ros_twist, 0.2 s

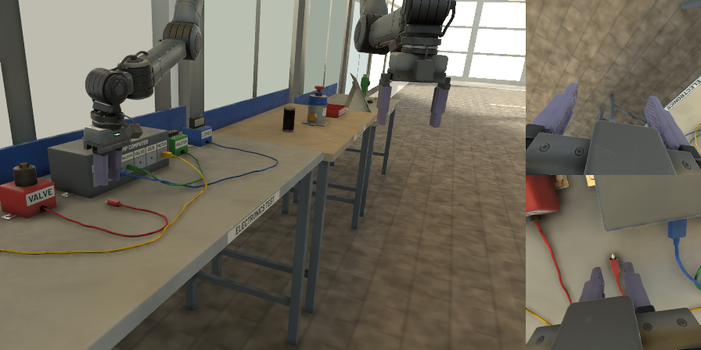R 498 -401 71, -3 -8 -100, -92 39 0, 30. L 607 231 257, 0 0 -100, 0 -100 0, 94. Base. Camera 1411 -63 404, -95 2 -32, 0 100 5

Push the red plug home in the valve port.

right_twist: {linear: {x: 0.016, y: 0.039, z: -0.035}, angular: {x: 0.00, y: 0.00, z: 0.00}}
right_gripper: {position: 0.030}
left_twist: {linear: {x: 0.000, y: 0.000, z: 0.000}, angular: {x: 0.00, y: 0.00, z: 0.00}}
left_gripper: {position: 0.094}
cmd_vel: {linear: {x: 0.000, y: 0.000}, angular: {z: 0.00}}
